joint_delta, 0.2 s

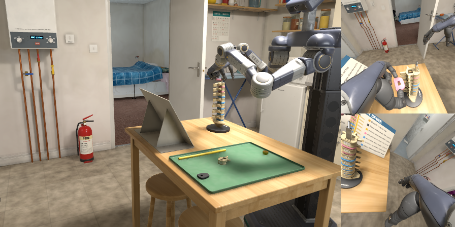R joints 101 60 -56 117 73 -95 0, 352 -422 1038, 0 0 -100, 100 0 0, 96, tips 15 -12 123, 21 106 124, 4 106 125, -13 107 122, -28 104 102. L joints 10 71 -58 82 80 -75 22, 460 -121 1064, -36 -30 -88, -65 76 0, 22, tips 17 -21 107, 18 -71 108, 7 -45 63, -10 -43 56, -22 -42 51. Torso joints 582. Base. Camera 822 1497 1275, -5 -97 -25, -100 5 1

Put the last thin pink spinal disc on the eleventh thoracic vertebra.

R500501501501501499501500 L406565520365582478385485t500491497i501511496m500500500r500500500l501501501
